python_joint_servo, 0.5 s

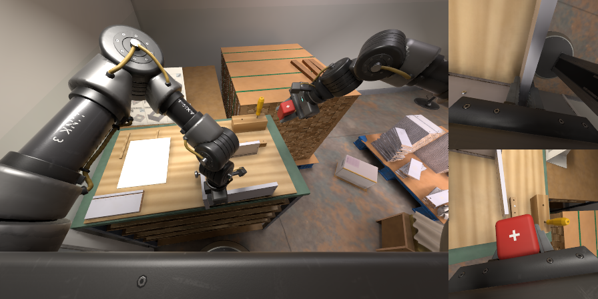R joints 99 48 -90 105 -63 4 39, 591 -224 1139, 33 43 -84, 85 25 46, 42. L joints 104 -9 -123 122 -53 -5 -45, 334 21 955, -1 0 -100, -99 -17 0, 15. Torso joints 825. Base. Head 0 52. Camera 126 0 1514, 61 0 -79, 0 -100 0
right.servo_j([1.730, 0.840, -1.564, 1.835, -1.094, 0.076, 0.684])
right.gripper.move(0.042)
left.servo_j([1.810, -0.150, -2.143, 2.136, -0.929, -0.095, -0.788])
left.gripper.move(0.015)
torso.move(0.825)
base.move(0.000, 0.000, 0.000)
head.move(0.000, 0.909)

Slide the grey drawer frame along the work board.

right.servo_j([1.734, 0.599, -1.538, 1.573, -1.153, -0.133, 1.409])
right.gripper.move(0.032)
left.servo_j([1.767, -0.282, -2.061, 1.880, -0.994, 0.017, -0.873])
left.gripper.move(0.000)
